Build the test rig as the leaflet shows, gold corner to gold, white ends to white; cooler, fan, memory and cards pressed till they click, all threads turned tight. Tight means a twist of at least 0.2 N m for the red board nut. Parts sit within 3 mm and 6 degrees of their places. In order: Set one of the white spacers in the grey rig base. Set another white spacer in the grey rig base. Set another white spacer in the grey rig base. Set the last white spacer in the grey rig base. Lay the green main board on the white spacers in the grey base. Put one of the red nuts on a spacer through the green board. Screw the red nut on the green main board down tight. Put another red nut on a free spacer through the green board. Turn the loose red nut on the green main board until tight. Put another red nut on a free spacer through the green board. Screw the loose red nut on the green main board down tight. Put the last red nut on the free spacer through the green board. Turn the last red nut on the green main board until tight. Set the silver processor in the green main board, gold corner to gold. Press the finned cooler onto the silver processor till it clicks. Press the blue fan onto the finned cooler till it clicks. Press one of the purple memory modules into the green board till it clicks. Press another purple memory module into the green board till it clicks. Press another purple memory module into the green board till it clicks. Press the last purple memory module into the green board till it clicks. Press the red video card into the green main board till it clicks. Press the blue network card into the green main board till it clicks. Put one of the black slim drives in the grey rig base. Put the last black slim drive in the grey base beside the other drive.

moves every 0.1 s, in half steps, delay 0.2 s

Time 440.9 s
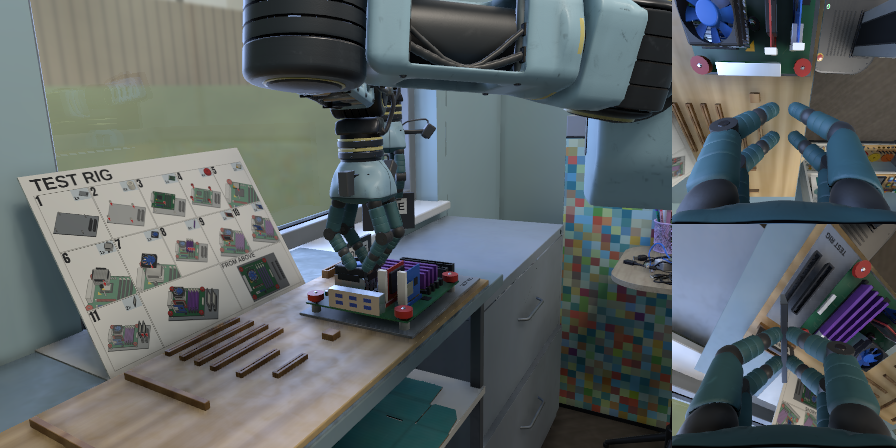C513 R528543503499600498485498401000t518492629i519509630m481508630r481492630e598480532 L509552428500600497585498447008t519512631i519487631m481487631r481513631e498485355

R571554473497576499500e540506518
R547562483497550499500
R525556492
R511536495
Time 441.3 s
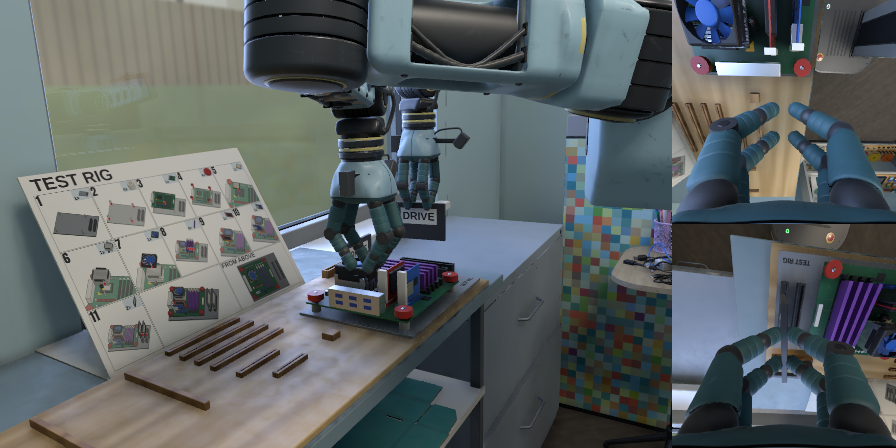C513 R538550499498600498449497414000t518492629i519509630m481508630r481492630e606480535 L509552428500600497585498447008t519512631i519487631m481487631r481513631e498485355

R506518498
hold
hold
hold
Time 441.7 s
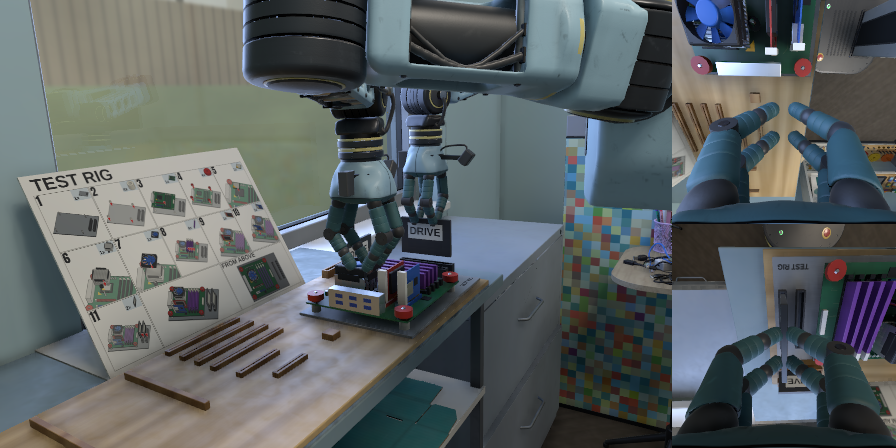C513 R539554498498600497446497416000t518492629i519509630m481508630r481492630e606482536 L509552428500600497585498447008t519512631i519487631m481487631r481513631e498485355

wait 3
R499500498
hold
Rt500521488m500466475
hold
hold
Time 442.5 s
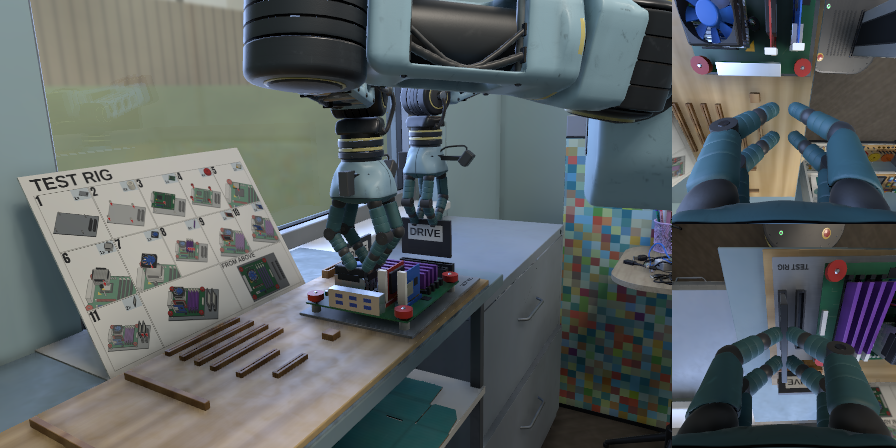C513 R539555498498600497446497416000t518492629i519509630m481508630r481492630e606482535 L509552428500600497585498447008t519512631i519487631m481487631r481513631e498485355

hold
R504504498
R504508498
R502510499500498500500
R502512499
R502512499
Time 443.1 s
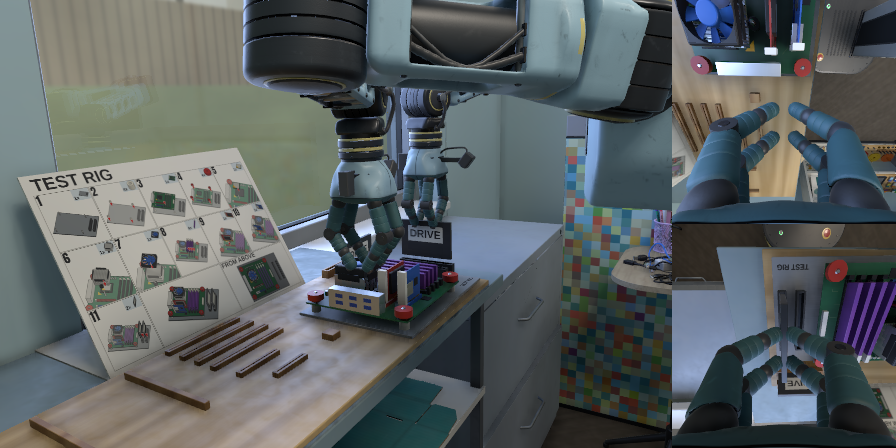C513 R539556498498600497446497416000t518492629i519509630m481508630r481492630e606483535 L509552428500600497585498447008t519512631i519487631m481487631r481513631e498485355

R502512499
R502512499
R502514499
R502514499
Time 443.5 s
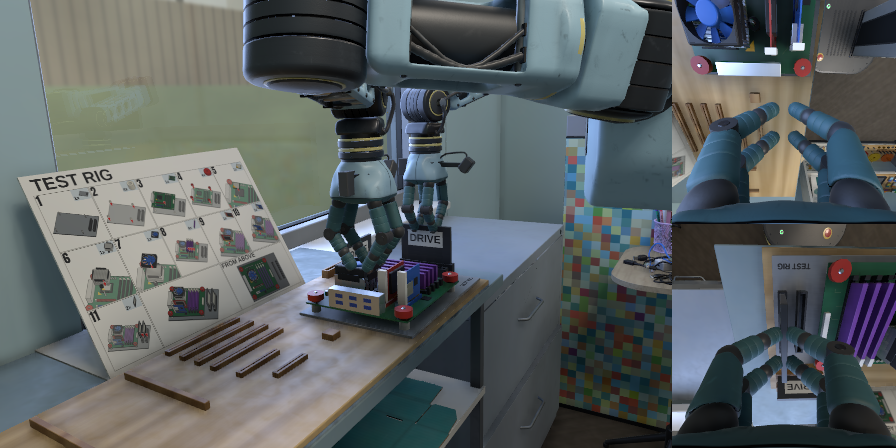C513 R539558498498600497446497416000t518492629i519509630m481508630r481492630e605483535 L509552428500600497585498447008t519512631i519487631m481487631r481513631e498485355

R502514499
R502512499
R502512499
R502512499
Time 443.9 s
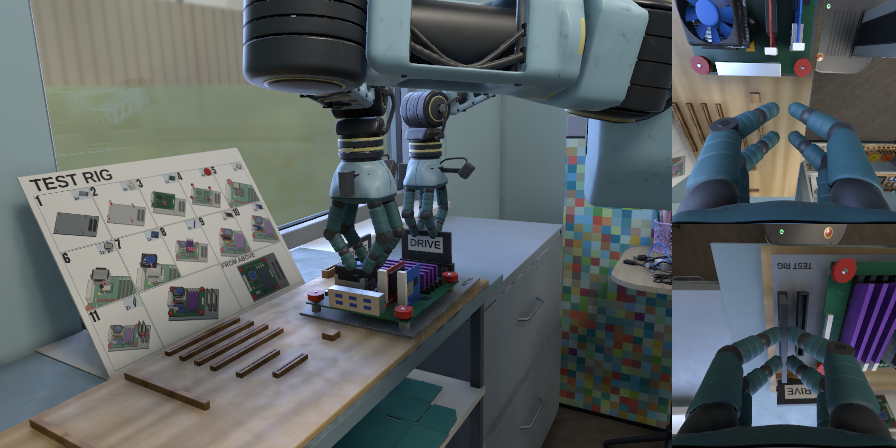C513 R539561498498600497446497416000t518492629i519509630m481508630r481492630e605485535 L509552428500600497585498447008t519512631i519487631m481487631r481513631e498485355

R502514499
R502512499
R502510499
hold
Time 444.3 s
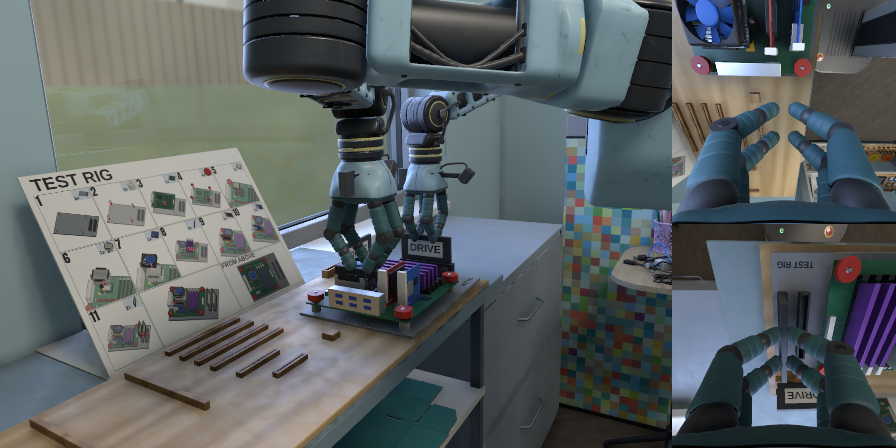C513 R539563498498600497446497416000t518492629i519509630m481508630r481492630e604486535 L509552428500600497585498447008t519512631i519487631m481487631r481513631e498485355

hold
hold
Rt500511495i500481490m500481489r500518490
Rt500499500i500500501m500501500r500499500
Rt500498500i500502500m500502500r500498500
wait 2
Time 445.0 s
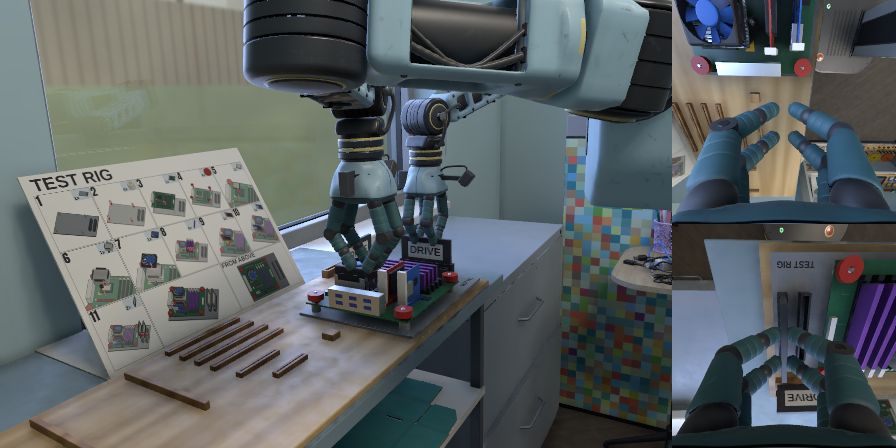C513 R539563498498600497446497416004t518490630i519510631m481510630r481490630e604486535 L509552428500600497585498447008t519512631i519487631m481487631r481513631e498485355

hold
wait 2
R502482499500498500500
R500466500500492500500t500498500i500501500m500501500r500498500
R494454502500466500500i500502500m500502500
